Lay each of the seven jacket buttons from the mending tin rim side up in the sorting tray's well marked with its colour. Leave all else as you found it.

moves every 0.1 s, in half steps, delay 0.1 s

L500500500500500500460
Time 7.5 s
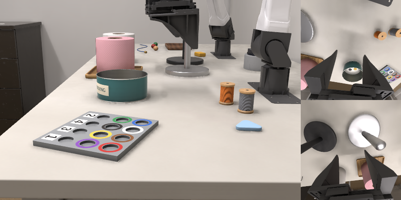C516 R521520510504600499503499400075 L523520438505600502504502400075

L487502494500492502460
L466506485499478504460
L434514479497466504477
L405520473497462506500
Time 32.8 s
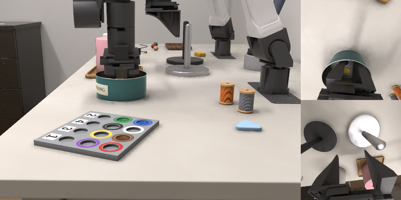C516 R521520510504600499503499400075 L484546438499599511600500510020

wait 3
L501484496
L501460492500500500500
L500430486
L499418476
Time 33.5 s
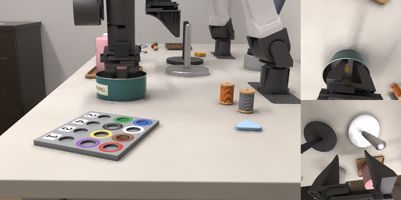C516 R521520510504600499503499400075 L485543438500599511600499510019

L502430438496500499500
L506456396490500497500
L507482368488498496500
L509498356490498497500
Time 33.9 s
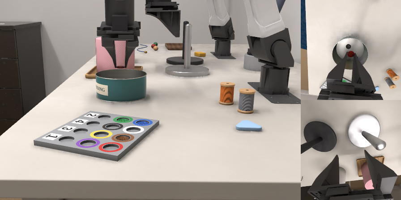C516 R521520510504600499503499400075 L485531427499600509600500510019

L513508352490498497500
L515510355491498495500
L515508359491498495500
L512506360491498495500
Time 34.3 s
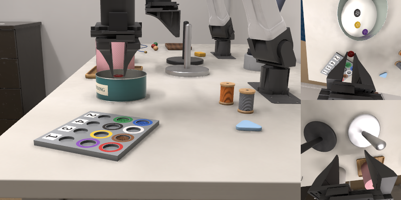C516 R521520510504600499503499400075 L486531397500600503599500512019

L515508359491496495500
L517512355491496495500
L515520357493498495500
L511530368493498495500
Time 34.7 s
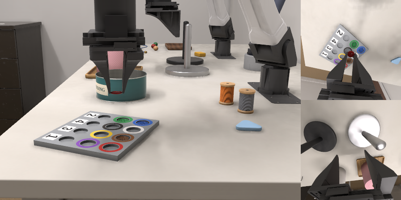C516 R521520510504600499503499400075 L488533374501600499599500513019

L511542405493498495500
L508546439495498495500
L504534468496500497500
L499520480
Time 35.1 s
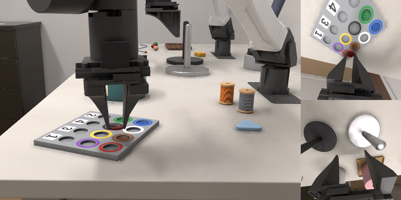C516 R521520510504600499503499400075 L489540356503600495599498515019

L496508487
hold
hold
hold
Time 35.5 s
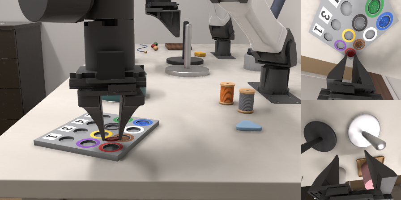C516 R521520510504600499503499400075 L488542353501600493599500514019

hold
L498508502500498498500
L494512503
L496514501
L498512502
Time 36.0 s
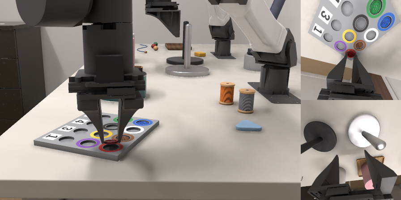C516 R521520510504600499503499400075 L487544353502600493599499515019

L500508500
L500504500500498500509
hold
hold
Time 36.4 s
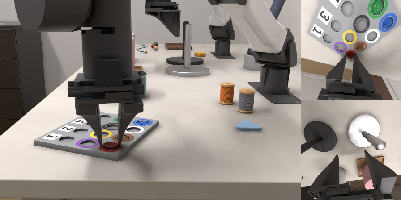C516 R521520510504600499503499400075 L488544353502600493599499515028

hold
hold
hold
L500482514
L500460532500498498500
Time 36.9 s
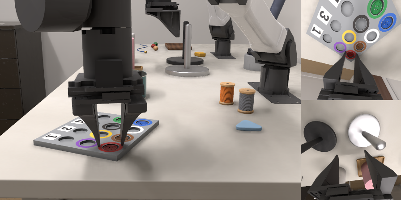C516 R521520510504600499503499400075 L488544354502600493599499515028

L496430560500498500500
L493416584500496502500
L492428610497496504500
L491456628
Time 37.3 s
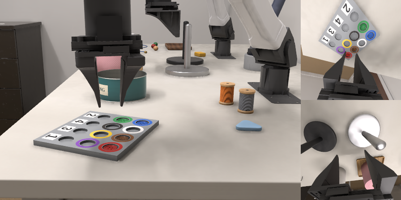C516 R521520510504600499503499400075 L486531365502600493599499517028

L488480640497498504500
L485494647499498504500
L486500651499498504500
L490502654499496504500
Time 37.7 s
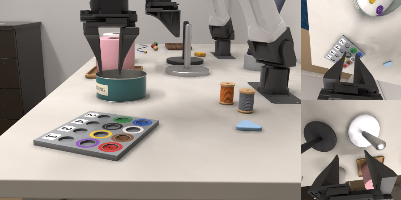C516 R521520510504600499503499400075 L483527396502600491599500517028

L492506652
L491508648502498502500
L492510624501498504500
L498512593
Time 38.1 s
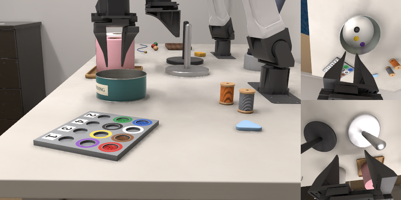C516 R521520510504600499503499400075 L482529422502600491598500519028

L501512555500498502500
L501510526
L499506510
hold
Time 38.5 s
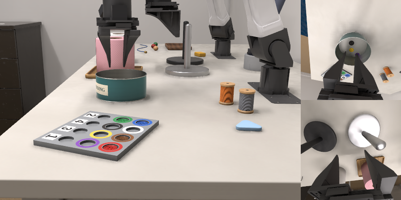C516 R521520510504600499503499400075 L483531429502600491598500520028

hold
hold
L498498498
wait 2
L500522502498502500500
L499546504498504500500
L500562502498504498500
L500562500
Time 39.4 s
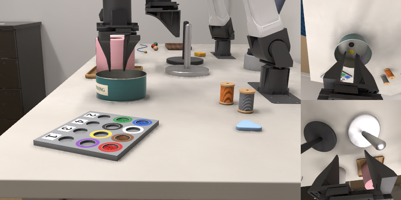C516 R521520510504600499503499400075 L483535429502600490598500519028

L500552500
L500540500500502500500
L498526500
L500518500
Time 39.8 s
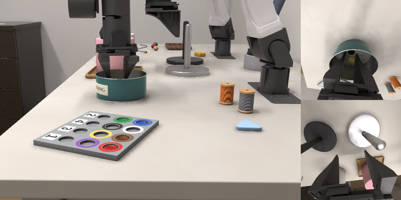C516 R521520510504600499503499400075 L482545430502599490598500518028

L500510500
hold
L500506500500502500497
hold
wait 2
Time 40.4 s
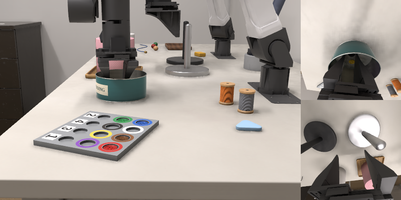C516 R521520510503600499503499400075 L482546430502600490598500518027

hold
L500506500498500500497
hold
L500506500500500500497
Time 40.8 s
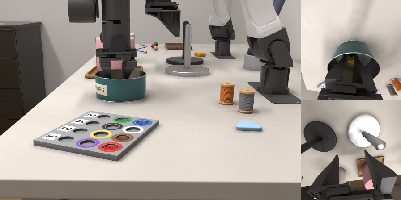C516 R521520510504600499503499400075 L482546430502600490598500518023

hold
L498506498498500500497
hold
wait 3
L501484496
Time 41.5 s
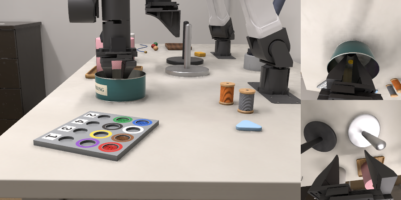C516 R521520510504600499503499400075 L482546430502600491598500518019

L503460492
L502428486
L501412476498504500500
L502424438492526497500
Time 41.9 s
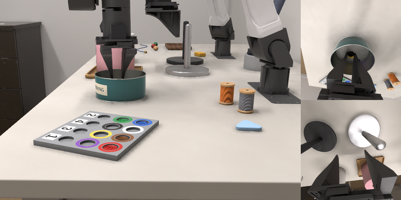C516 R521520510504600499503499400075 L483538429502600491599499517019

L504450396487552494500
L503478367482568496500
L503498357482572496500
L505510357482572498500
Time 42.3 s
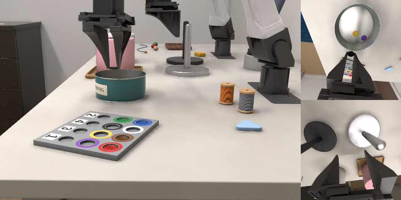C516 R521520510504600499503499400075 L482529407497599485598500478019

L507516358484574498500
L510524360486574498500
L511532368486574500500
L509540398488574502500
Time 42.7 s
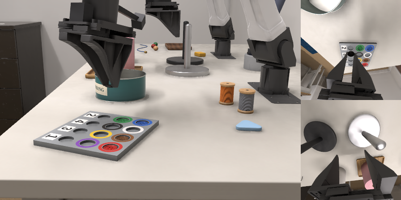C516 R521520510504600499503499400075 L483534382486598483576500435019

L507544434490570503500
L504540466494548501500
L502528484
L499514492500506500500
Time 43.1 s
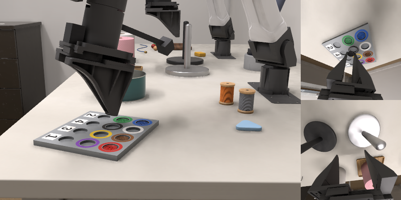C516 R521520510504600499503499400075 L484540374478597486552500414019

L498508498
L498504500500502500500
hold
hold
L503510496
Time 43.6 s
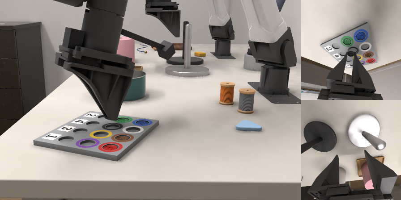C516 R521520510504600499503499400075 L484541373478597486551500414019

L507516493
L507516493
L503514496
L500508498
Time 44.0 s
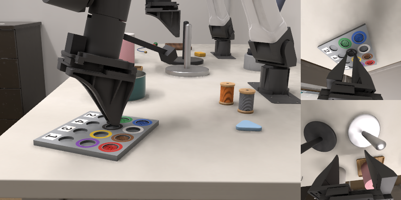C516 R521520510504600499503499400075 L485543373478597487550500414019

L500504498500502502509
L500504500
hold
hold
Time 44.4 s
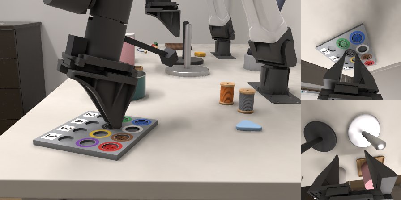C516 R521520510504600499503499400075 L485544372477596486550500413028

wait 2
L496484514503516494500
L494462529504534488500
L493438552504552484500
L496430576505562480500
L499438597503564478500
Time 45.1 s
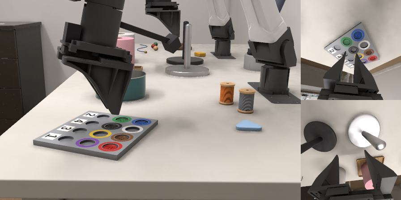C516 R521520510504600499503499400075 L484538377480598492534499406028

L503454611499566478500
L504476622497566477500
L502492625495566479500
L503502630493566479500
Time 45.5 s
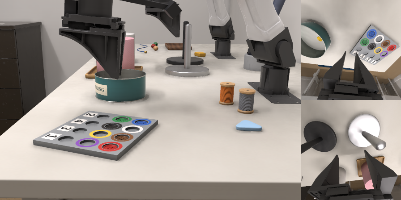C516 R521520510504600499503499400075 L484528397491600500491499400028

L506508626490566481500
L504516605488564480500
L501520583488560482500
L499516552491540489500
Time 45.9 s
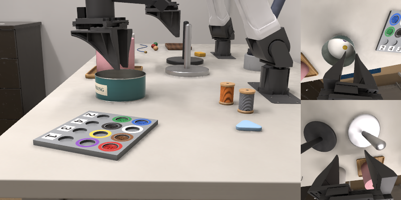C516 R521520510504600499503499400075 L485530422504600496446499416028

L500512528497516496500
L500508512
hold
hold
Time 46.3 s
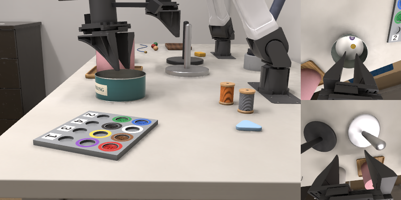C516 R521520510504600499503499400075 L485532427506600494436499423028

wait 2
L512514487
L525530475498502500500
L532550468
L532562468498502500500
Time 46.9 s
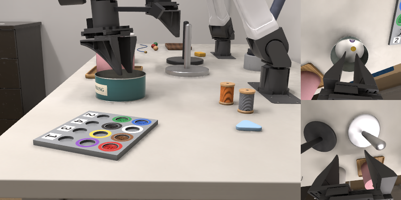C516 R521520510504600499503499400075 L488536424507600494436499423028

L523558477
L514544488498502500500
L505526495
L502514498
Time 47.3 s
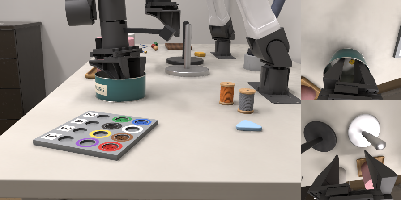C516 R521520510504600499503499400075 L492546421507600493435499424028

hold
L502506498500500498497
hold
L500506500500500500497
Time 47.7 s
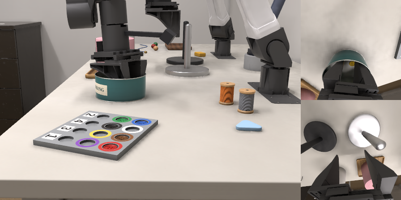C516 R521520510504600499503499400075 L492546421507600493435499424026

hold
L498506500500500500497
hold
L498506500500500500497
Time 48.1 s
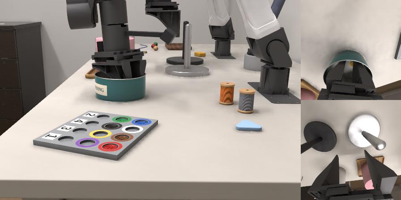C516 R521520510504600499503499400075 L492546421507599493435499424020

hold
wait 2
L500484502
L499460504
L496430503
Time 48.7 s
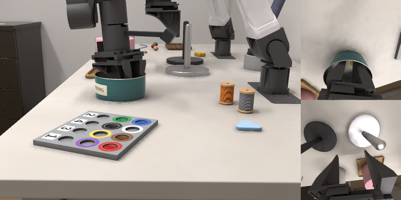C516 R521520510504600499503499400075 L492546421508599493435499424019

L492418497
L483432457502500502500
L475456414504504503500
L471482383503506504500
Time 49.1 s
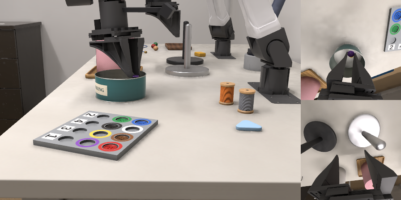C516 R521520510504600499503499400075 L490533419507600493435499424019

L472498373503508504500
L477504372506506503500
L482504375506506503500
L484506375506506503500
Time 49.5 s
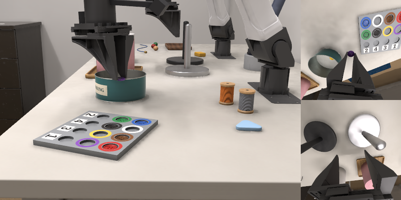C516 R521520510504600499503499400075 L485531396502600497433499426019

L484510377506506503500
L482520375506506503500
L481528381508506503500
L482538407508506503500
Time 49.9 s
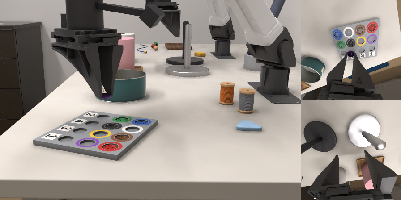C516 R521520510504600499503499400075 L481534370497600502430499429019

L486546436508506503500
L494540467
L498526486
L501512496502502498500
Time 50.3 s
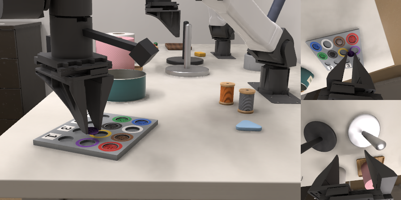C516 R521520510504600499503499400075 L479542360495600506428501430019

hold
hold
hold
hold
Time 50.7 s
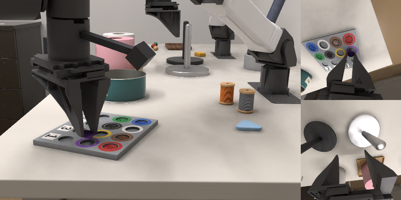C516 R521520510504600499503499400075 L478542359494600505428500431019

L503506496
L505510491
L505512493
L503512496
hold
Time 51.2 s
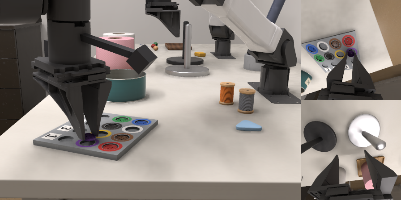C516 R521520510504600499503499400075 L478543358495600506428500431019

L500506500500500500509
hold
hold
hold
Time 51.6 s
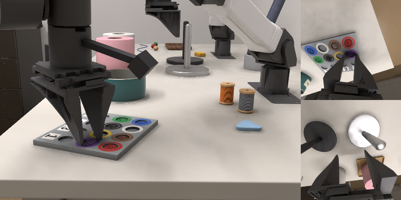C516 R521520510504600499503499400075 L478544358495600506428501431028

hold
hold
L498480514
L500458532502502500500
L504436561502504502500
